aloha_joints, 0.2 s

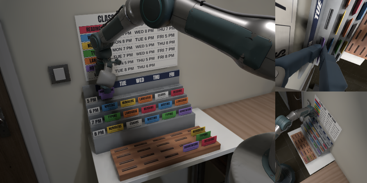R joints -10 64 50 -5 55 -67, 810 124 220, 19 -4 -98, -97 16 -19, 1. Torso joints 383. Camera -75 431 591, 81 -43 -39, -49 -87 -7
[-0.181, 1.113, 0.879, -0.092, 0.966, -1.176, 0.01, 0.383]

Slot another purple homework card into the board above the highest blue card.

[-0.182, 1.129, 0.864, -0.092, 0.965, -1.175, 0.00, 0.383]
